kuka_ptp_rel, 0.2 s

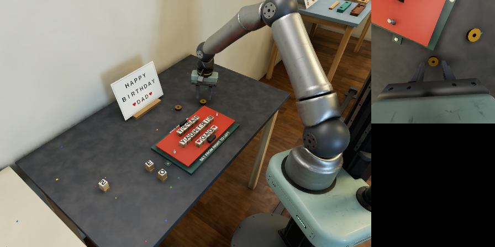R joints 90 44 17 94 -17 44 -124, 160 -546 30, 0 0 -100, 86 -52 0, 42. Torso joints 486. Base. Camera 594 367 786, -26 -69 -68, -93 36 0

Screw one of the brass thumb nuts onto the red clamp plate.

PTP_REL {A1 0.27, A2 0.53, A3 0.37, A4 -0.09, A5 -0.61, A6 -0.23, A7 -1.67}
